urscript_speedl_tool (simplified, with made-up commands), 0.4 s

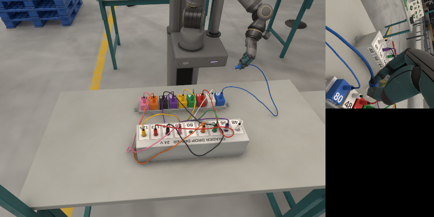R 331 535 769, -38 93 3, -8 -1 -100, 2, tips 12 28 104, 14 49 105, 6 38 53. Base. Camera 748, -1 72 69, 100 1 0

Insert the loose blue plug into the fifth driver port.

speedl(in_tool([-0.108, 0.209, 0.040, 0.05, 0.47, 0.13]), a=5)
rq_move(255)
set_thumb([0.002, 0.002, -0.002])
set_index([0.003, -0.003, -0.002])
set_middle([0.000, 0.000, 0.000])
set_base([0.000, 0.000, 0.000])
